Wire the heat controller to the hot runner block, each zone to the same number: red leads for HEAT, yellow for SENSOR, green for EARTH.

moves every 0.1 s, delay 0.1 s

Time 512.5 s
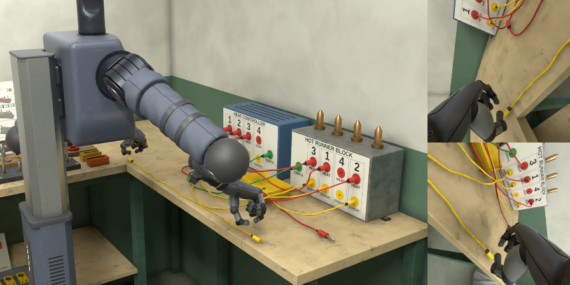C516 R526657596527586456585500553006t517532606i518562608m506543574r490540566l478539559e507588528 L424657753472586543417500445006t517468606i518438608m506457574r490459566l479460559e347621682

Re484513493
Re482515494
Re480516494
Re479516494
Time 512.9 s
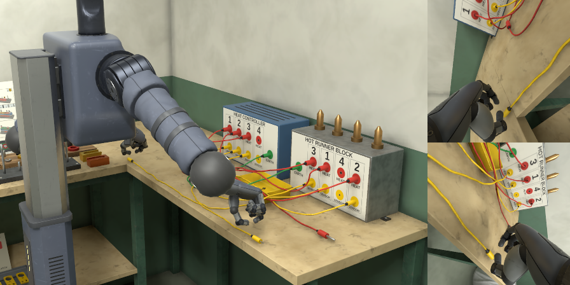C516 R526657596527586456585500553006t517532606i518562608m506543574r490540566l478539559e500594525 L424657753472586543417500445006t517468606i518438608m506457574r490459566l479460559e347621682

Re477518496
R500499500e475519497
Re473520498
R500500501e471521500
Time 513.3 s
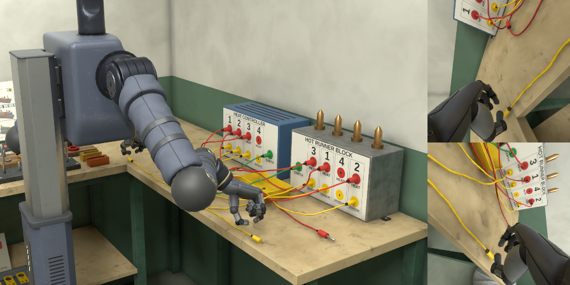C516 R526657596527586456585501553006t517532606i518562608m506543574r490540566l478539559e490602524 L424657753472586543417500445006t517468606i518438608m506457574r490459566l479460559e347621682

Re468522502
Re465523504
R500500500500499500500e463523508
Re462523511
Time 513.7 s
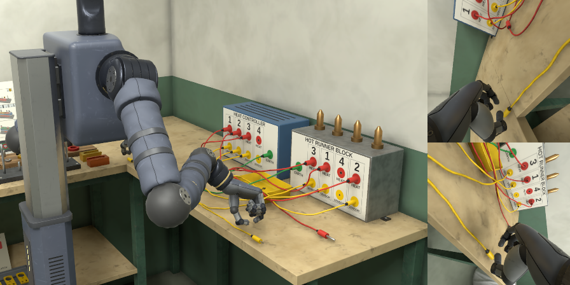C516 R527657596527586456585501553006t517532606i518562608m506543574r490540566l478539559e477611525 L424657753472586543417500445006t517468606i518438608m506457574r490459566l479460559e347621682

R500500501e461523515
Re460523520
Re459522523
Re461519526
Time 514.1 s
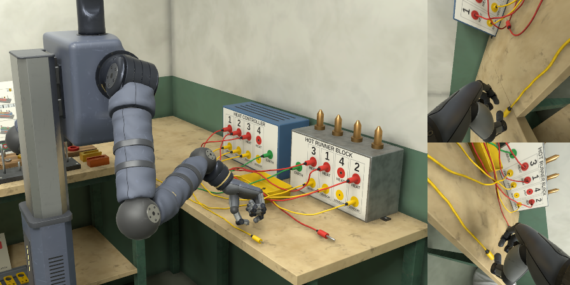C516 R527657596527586456584501554006t517532606i518562608m506543574r490540566l478539559e460621531 L424657753472586543417500445006t517468606i518438608m506457574r490459566l479460559e347621682

Re474512518
hold
hold
hold
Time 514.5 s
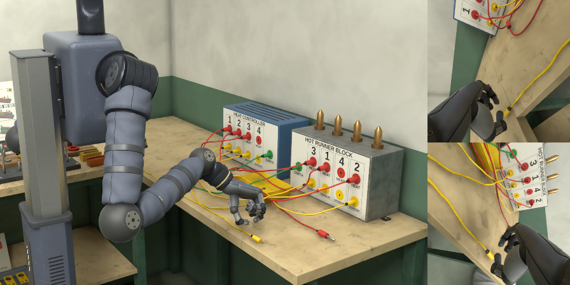C516 R526657596527586456584501554006t517532606i518562608m506543574r490540566l478539559e449627538 L424657753472586543417500445006t517468606i518438608m506457574r490459566l479460559e347621682

R500503500 L500503500
R499507500 L500507500500500501500
R499512500500500499500 L500512500
R500516499 L500515500
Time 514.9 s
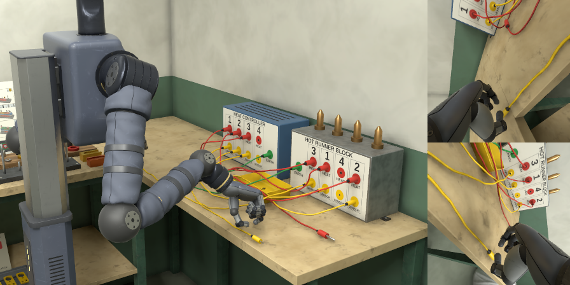C516 R526659596528586456584500554006t517532606i518562608m506543574r490540566l478539559e448626538 L424659753471586543417500445006t517468606i518438608m506457574r490459566l479460559e347622681

R500517499 L500515500
R500515500 L500513499
R500510500 L501509499
R500505500 L500506500
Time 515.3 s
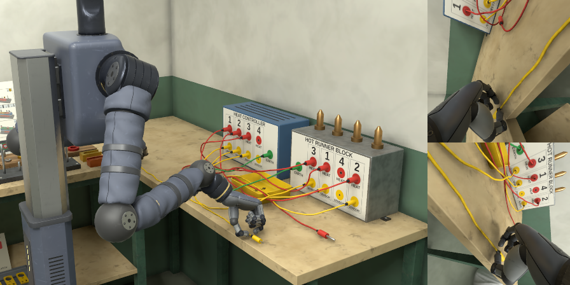C516 R527666595528585456584500554006t517532606i518562608m506543574r490540566l478539559e446626538 L424665753471586543417500445006t517468606i518438608m506457574r490459566l479460559e348622680

hold
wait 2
Rt500505500i500495500 Lt500496500i500505500
hold
Ri500495500 Lt500496500i501505500
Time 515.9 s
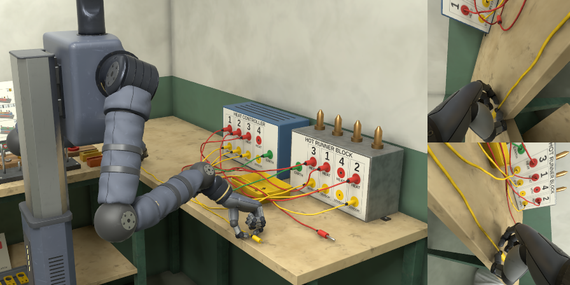C516 R526666596528585456584500554005t517533606i518561608m506543574r490540566l478539559e446626538 L424666753471586543417500445005t517468607i518439608m506457574r490459566l479460559e349623679

Ri500495500 Li501505500m500499501
Ri500495500 Lt500498500i501505500
Rt500501500i501495500 Li500505500
Rt500502500i501495499 Lt500498500i500505499
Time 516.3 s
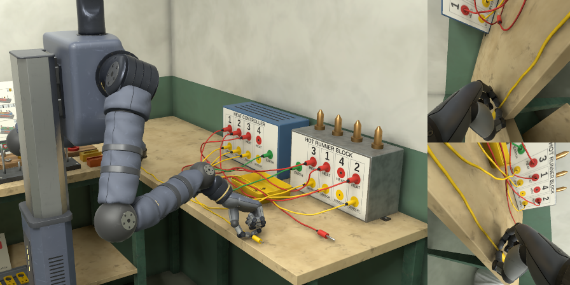C516 R526666596528585456584500554000t517537606i519555608m506543574r490540566l478539559e446626538 L424666753471586543417500445000t517463607i519445608m506457574r490459566l479460559e349623679

Rt501505497i501494496m500500499r500500499 Lt501496497i501506496m500500499
Rt503518488i504482487m500500497r500500498l501500498 Lt502483488i504517487m500500497r500500498l500500498
Rt505528478i507474477r500500497 Lt505473478i507526477m500500497r500500497
Rt505531474i507472473m500500497r500500497l501500497 Lt504476483i506522481m500500497l501500497
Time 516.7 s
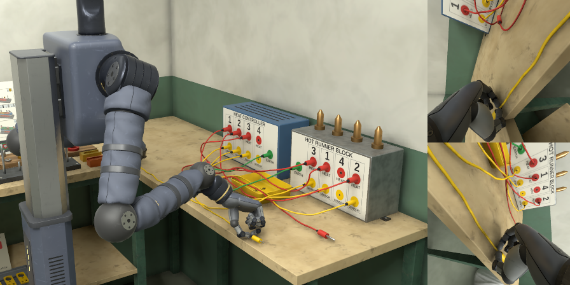C516 R526666596528585456584500554000t517536607i519554608m506543573r490540565l479539559e446626538 L424666753471586543417500445000t518462605i519448607m506457573r490459566l479460559e349623679

Ri508472473m500500497r500500497 Lt502480487i504518486m500500497r500500497
Rt506531473m500500497r500500497l501500498 Lt502484491i504515490m500500497r500500497l501499498
Rt506527477i507473476m500500497r500500497l500500498 Lt501487493i502513492m500500497l500500498
Rt505524481i506476480m500500497r500500497l500500498 Lt501490495i502511494m500500497r500500497l500500498
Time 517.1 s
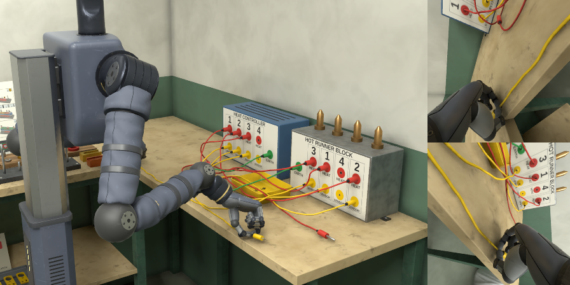C516 R526666595528585456584500554000t517540606i519552607m506544569r490540562l479539556e446626538 L424666753471586543417500445000t518461605i519449607m506456569r490460562l479460556e349623679

Rt504521485i505479484m500500497r500501497l500500498 L500499500t501492496i502508495m500500497l500500498
R500496501t504517488i504482487m500500497r500501497l500501498 L501496500501501500500m500499498r499499498
R501491502500499500500t503515491i503484490m500500497r500501497l500501498 L503491499501502500500i502509494m500499500l500499499
R504483504500496500500m500500497l500501498 L508484496500504500500t501490495
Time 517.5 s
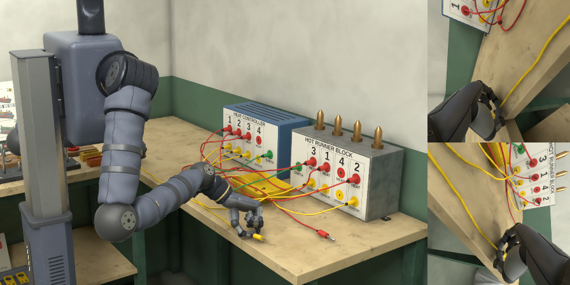C516 R526666596528585456584500554000t517540606i519552608m506544565r490540558l479540553e446626538 L424666753472586543416500445000t518462606i519449608m506456565r490459559l479460553e348622679

R508475507500493500500i503484489m500501498r500501499 L515477492499507500500i502510493r500499500
R513469511500488501500t503516490r499502499l500501499 L523471489499511501500t501489494
R519467516500483501500m500501500 L530467486499514501500i502511492
R525468520500479501500t503518488i503483487 L536468483499517500500t501488493m500500499
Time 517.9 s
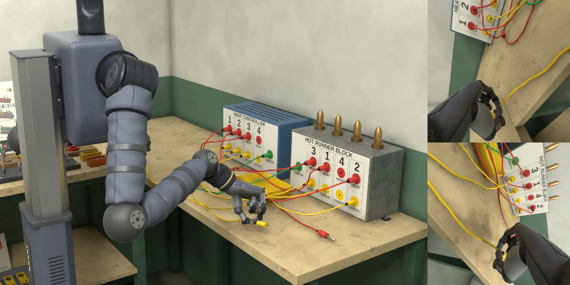C516 R530656599532586460578500563000t517539607i519551608m506544562r490541556l478541551e453626536 L430656750476586546411499454000t518461606i520449608m506455566r490458558l478459553e348622685

R528471522500475502500t503516490i503485489r500501500 L541472481498518500500i502512491r500499499
R530474524501472503500t504519487i504482486 L545475480498519500500t501487493
R532477525501470503500t504522484i505480483 L548478479498519500500t501486492i502513490
R534480525501470502500t505525481i506477480 L549480478498519500500
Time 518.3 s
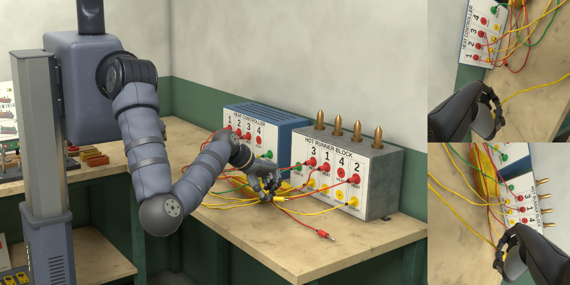C516 R542643609542587473551502586000t517539607i519551608m506545563r490543556l478542551e475619532 L448644742488586549402498479000t518461606i520449608m506455565r490458558l478459553e356624701

R534484525501470502500t506527478i507475477 L549481478498519500500t502485491i503514489
R534489525502470503500t506529475i507474474 L548482479499520500500i503515489
R535493525502470503500t507530474i508473472 L549483480498520500500t502484490
R535497525501470502500 L550487480498521500500t502486492i503513490m500500501r500501501
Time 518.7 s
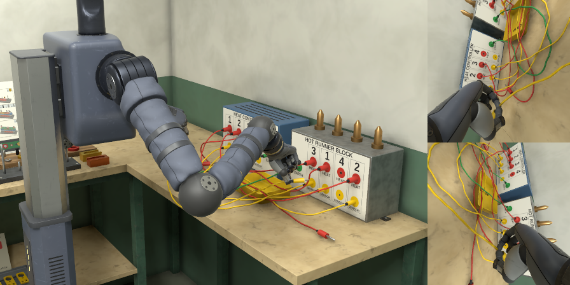C516 R556636621547588494508503600000t517539606i519552608m506545563r490543556l478542551e496607533 L470635733502587549400498508000t518461606i519449608m506455565r490457558l479459553e375627715

R534501525501470502500e532498535 L552491480498522500500t501489494i502511493m500501502r500501502l500500501
R530505524502474502500 L552495481498523500500t501493496i502508495m500501503l500501502
R524509520502479501500 L553499482497524500500t500496498i501505497m500500503r500501502e546495508
R517516514501485500500 L552503483497524499500t500495497i501506496m500500503r500501502l501501502e543494504
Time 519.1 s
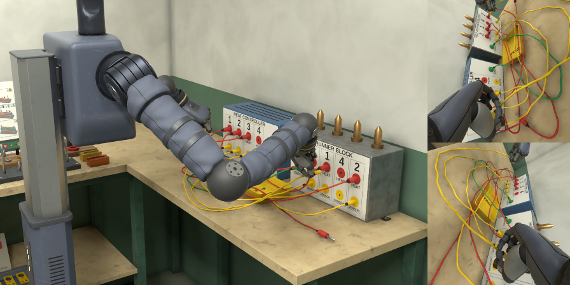C516 R570636632542590514466501594000t517540606i519552608m506545563r490543556l478542551e509605546 L493631725516588544408497540000t518461606i519449608m506456567r490458559l478459554e397626723

R509523508500491500500 L549506484498523499500t500494497r500500502e539492503
R505526503500496500500t506528476i507473474 L543512486498521499500i502507495e533493501
R504526500t505525480i506475478m500501499r500501499l500501499 L535520490498518500500t501493496
R504523497t504522484i505478482m500501498r500501498 L526528494498514500500t501492496i502508495
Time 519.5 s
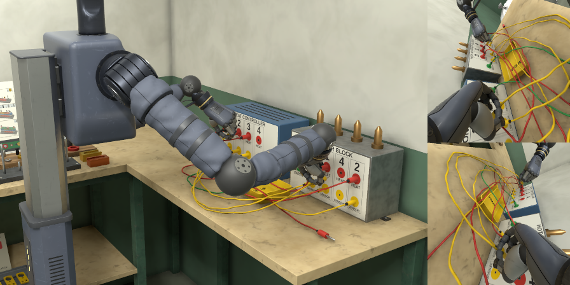C516 R575645637539590521452500588000t517540606i519552608m506545563r490543556l478542551e513607555 L514634718529589534427498568000t518462606i519449608m506457569r490459562l479460556e414623725

R504518495t503518488i504482486m500501498l500501499 L518533497498510499500t500492496i499508495
R504513494t503516490i503484489m500500499 L511534499499506499500t500491495i500509494
R504509493m500500501r500500501l501500501 L507532499500504499500t501490495i502510493
R504505492l501499501 L505526499t501490494
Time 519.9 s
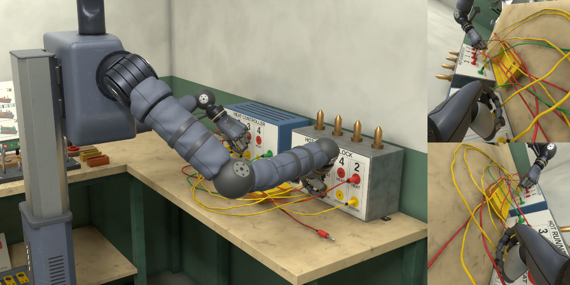C516 R577654635539590521452500588000t517539607i519552608m506546561r490544554l478543549e512609557 L523647716534590527439499579000t518462606i520449608m506456570r490459562l479460556e419623724

R503503493i503484488 L503519499t501489494i501511493m500500499r500500499l500500499
R502502495m500499501 L501511500i502511492m500500497r500500498l500499498
R501501498 L500505500t501488493r500500497
Lt502487493i503512491m500500497l500499498
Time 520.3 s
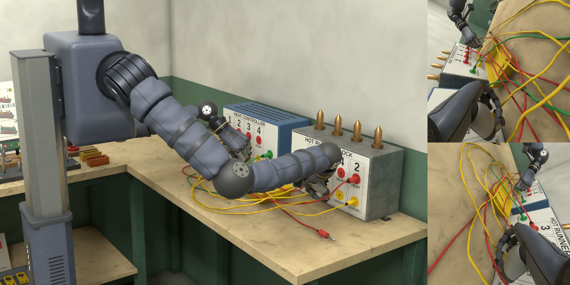C516 R579655633539590521452500588000t517539607i519552609m506546562r490543555l478542550e511609557 L525656716535590527440499580000t518461606i519449608m506456568r490459561l479460555e419624722

Lt502487492m500499498r500499498
Lt502486492i503513490m500499498l500499498
Lt502485491m500499498r499499498
Li503514489
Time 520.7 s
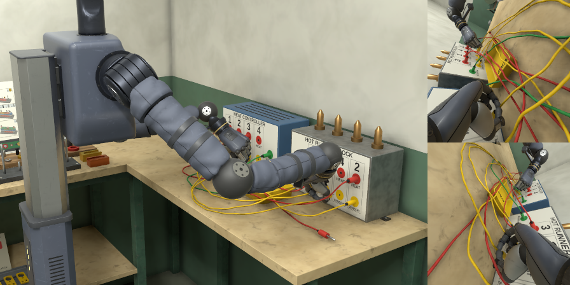C516 R579655633539590521452500588000t517539607i519552609m506545562r490543555l478542550e512609557 L525656716535590527440499580000t517461606i519449608m506455565r490458558l478459552e419624722

R501500500 L501500501499502501500i503515489
R503500501499500502500 L502499502498505502500t502484490m500500499r500499499l500500499
R506501503499501503500 L505499504498508503500
R508502504499502503500 L507500506497511505500
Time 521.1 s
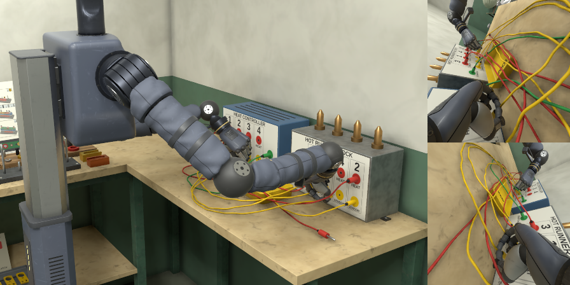C516 R579655633537591520452500588000t517539607i519552609m506545562r490543555l478542550e512608558 L526656716535591524444500583000t518461606i520449608m506455564r490457557l478458551e420623722

R508502504499501503500 L508499506497510504500
R508500504 L508499504498506502500
R507499504 L507500503499503501500
R506499504499500500500 L506499504
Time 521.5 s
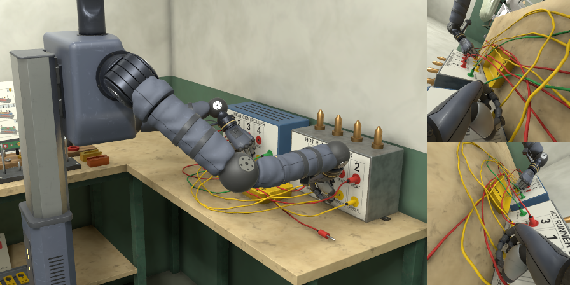C516 R583656635535592519454499589000t517539607i519552609m506545562r490543555l478542550e515607563 L529656718533593516455500589000t518461606i520449608m506455563r490457556l478458551e428618725

R505500503 L505500504
R504500502 L504500503
R503500502t504519487i504482486 L503500502t502486491i503514489
Rt504522484i505479483 Lt501488493i502511492m500500501r500500501l501500501
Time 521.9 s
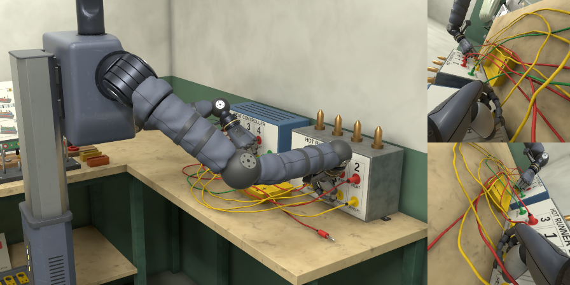C516 R584656635535592518454500589000t517539607i519552608m506545562r490543555l478542550e516606565 L530656719532593516455500589000t518461606i520449608m506455563r490457556l478458551e430618725

Rt505525481i506477479 Lt501492495i502509494m500501502r500501502l501501502
Rt506527478i507475476 L502500502t501495497i501506496m500501504r500501503l501501503
Rt506529475i507473473 Lt500495498i501505497m500501504r500502504l501501503
R503500502t507530474i508472472 L502500502m500500504l500501503
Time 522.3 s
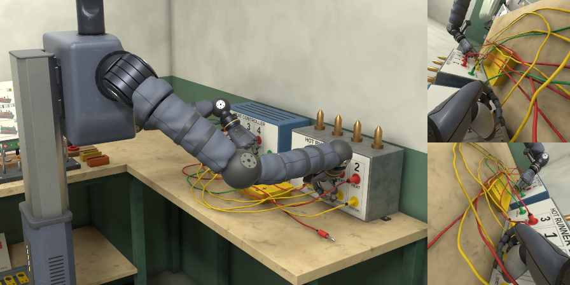C516 R584656636535592518454500589000t517539607i519552608m506545562r490543555l478542550e517606566 L531656719533593516455500589000t517462606i519449608m507456566r490458559l479459553e430617725

R505500503501501499500 L505500503501500499500t501494497i502506496m500500503r500501502
R508500506502500498500 L508501505502499497500t501493497i502507496
R512500509502500497500 L511501508503499496500t500493496i500508495r500500501
R514500510502500497500 L513502509502500496500t499492496
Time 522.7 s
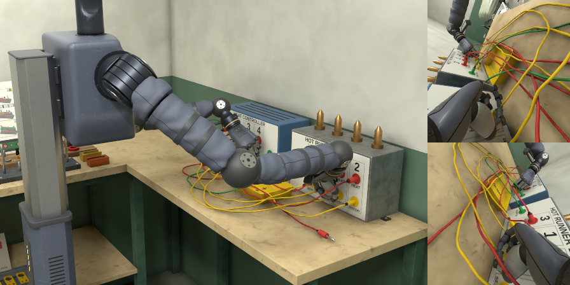C516 R586656637536591519454500589000t517540606i519552608m506545562r490543555l478542550e517606567 L532656720535592518455500589000t520462606i524450608m507456570r490459562l478460556e431617725

R514500509502500497500 L513501509502500496500t498491496
R514500509i507472473 Li497508495
R512499507 L508501505t499490495
R508499505501501499500t506529475 L506501503i498510493r500500499
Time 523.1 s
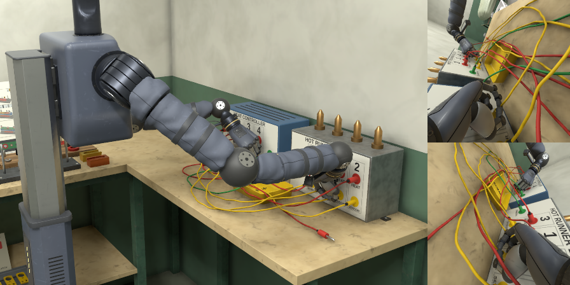C516 R586656637538590520453500588000t517540606i519552607m506545562r490543555l478542550e517606569 L533656721538590520455499590000t519461606i521449608m507456570r490459562l478460556e431617724

R504499503 L503500502t501489494i501511492
R503498503 L502499501i502512492m500500499
R503498503
L502499502t502488493l501500499
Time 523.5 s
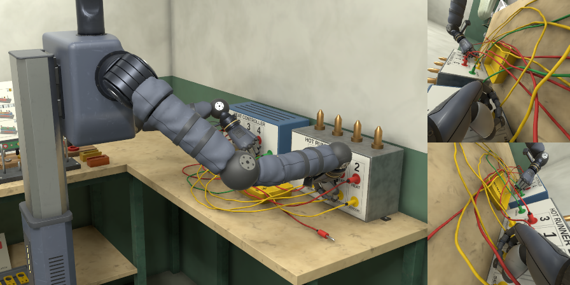C516 R586656637539590521454500589000t517540606i519552608m506545562r490543555l478542550e516607566 L532656721538590520455499589000t517461606i519449608m507456569r490459561l478460556e429618724

Lt502487493i503513491
hold
R503499503t505527478i506474477m500500501r500499501l500500501 Lt502488493i503511491
R502499503t503514489i503487489m500499505r500498504l501498502 Lt501496497i501502496m500500502r500500502l500500502
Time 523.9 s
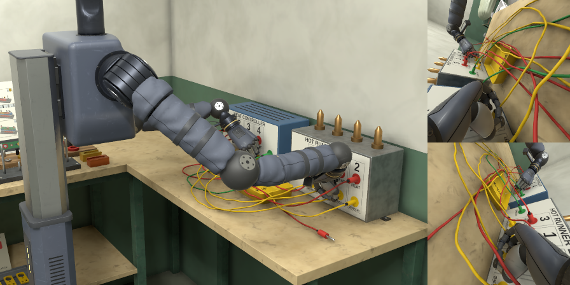C516 R586656637539590521454500589000t517540606i519552608m506545562r490543555l478542550e516607566 L532656720538590520455499589000t517461606i519449608m507456569r490459561l479460555e429618724

R501499502t501498499i499504498m500498508r500498507l501497505 Lt500505501i499492499m500500505r500500504l500501503
R501499501t501491501i499511500m500499506r500498508l501498508 L501499501t500508501i498488500r500501505
R499497500t501490502i498512501m500500504r500499503 L500497500t500510502i498488501r500500502l500500502
R497497499t500491501i499509501m500500502r500500502 L498496499t500506500r500500501l500500502
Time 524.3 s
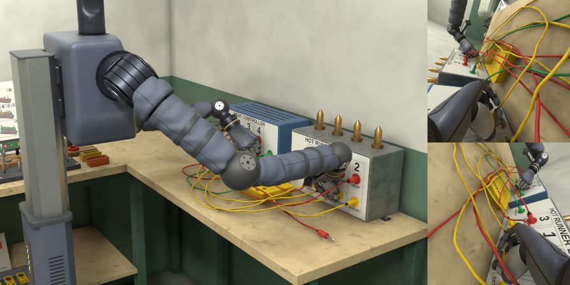C516 R587656637539590521454499589001t518535606i518559607m506543570r490541563l479539557e516607566 L533656721538590520455500589003t517466606i518440607m507456573r490460565l479461558e429618725

R495493500t500497500i500502500m500500502r500500502 L496491497t500502500i500499500
R492485501t500501500i500499500m500500503 L493484496
R489476500500501500500r500500502 L489476495t500499500
R485467498500503500500t500501500 L485467494500501499500
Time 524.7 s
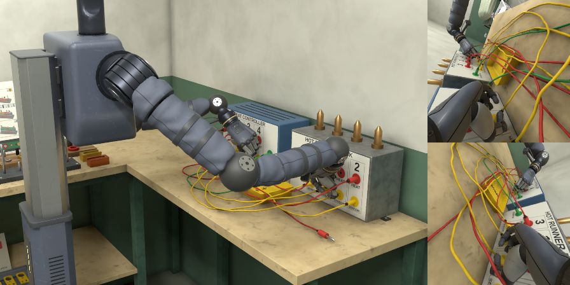C516 R584651637539590521454500589008t518530607i518564608m506543573r490540565l479539559e515607563 L531650720538590520455499589009t517470607i518436608m507456574r490460566l478461560e428618726

R482463495500508500500 L479463495500502499500
R482462490500513499500 L472463499500504498500e482498512
R484468484500519499500 L465469506500507497500e475498514
R487478479499524499500 L459477513500509496500
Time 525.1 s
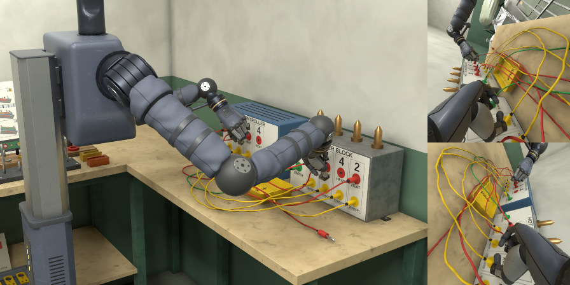C516 R577636634543589514468500595007t518531607i518563608m507543574r490540566l479539559e513605553 L521635718542589519459500591008t517469606i518437608m507456574r490460566l478461560e421617730

R490490477499528499500 L454488518501511496500
R493498477500530499500 L451498522501514495500
R494504477500531499500 L449504524500515494500
R495506476499531498500 L448507525500515494500
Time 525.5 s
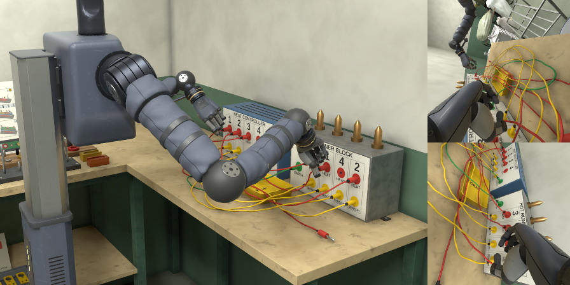C516 R573632623546588495509501600007t518531607i518563608m507543574r490540566l479539559e506604540 L501631726551585512476501597008t517469606i518437608m507456574r490460566l478461560e404615737

R495506476499531498500 L451511524500515494500e454493502
R496505476499531499500 L456515523500515494500
R497508477499531499500 L463522521501514494500
R498511478499530498500 L472530519501513494500
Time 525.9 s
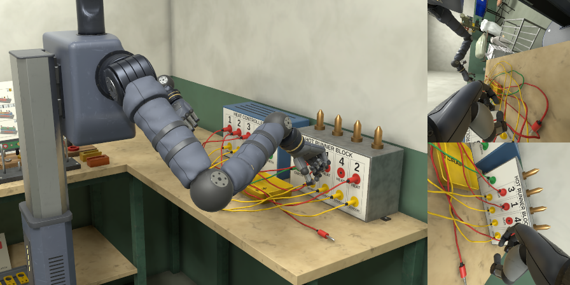C516 R571634611541587473552501585007t518531607i518563608m507543574r490540566l479539559e500608537 L481635735560580500498502600008t517469606i518437608m507456574r490460566l478461560e383612738

R499517482499529498500 L483534516500511496500
R501525487498528499500 L494535512500509497500
R503532492498525499500 L504532509501506498500
R505536497499521499500 L512525507501503499500
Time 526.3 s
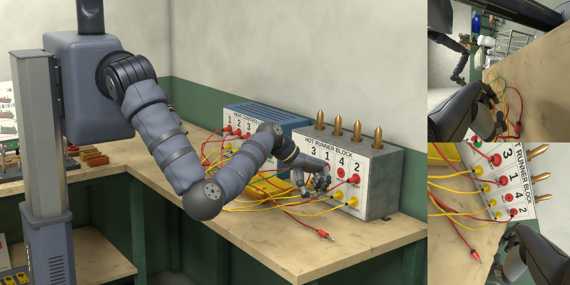C516 R571643604528586458583500556007t518531607i518563608m507543574r490540566l479539559e495616544 L475649740565576491513501599008t517469606i518437608m507456574r490460566l478461560e379613736

R505534499499517500500 L514518504
R504526500499513500500 L512512503
R502516500499508499500 L507507502
R500507500500503499500 L503503500500500500500
